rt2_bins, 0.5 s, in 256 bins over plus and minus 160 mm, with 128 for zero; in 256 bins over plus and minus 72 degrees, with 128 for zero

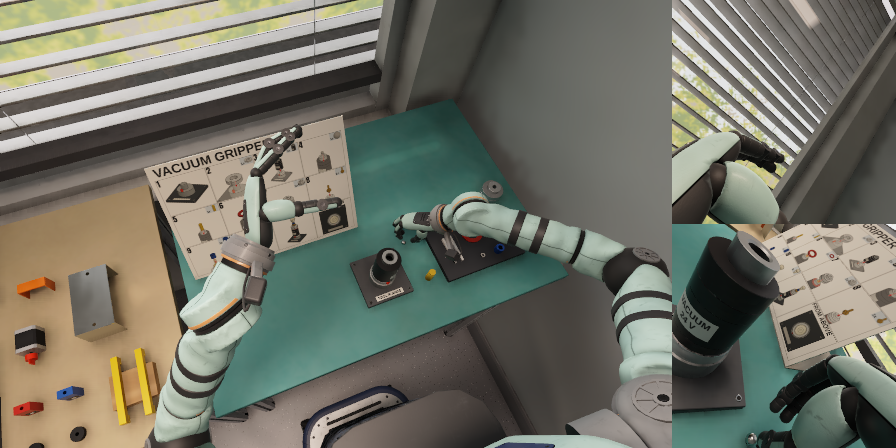R 492 -209 57, 0 1 -100, 71 70 0, 18, tips 13 24 105, 18 54 105, 4 55 105. L 447 44 540, 15 -98 12, -93 -18 -31, 81, tips 13 10 103, 18 -89 104, 3 -89 105. Base. Camera 182 134 953, 40 -19 -90, -35 -93 4

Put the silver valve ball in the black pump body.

0 129 126 119 128 128 128 198 128 128 128 128 128 128 128 128 128 128 128 128 128 128 128 0 128 128 128 128 128 128 128 128 128 128 128 128
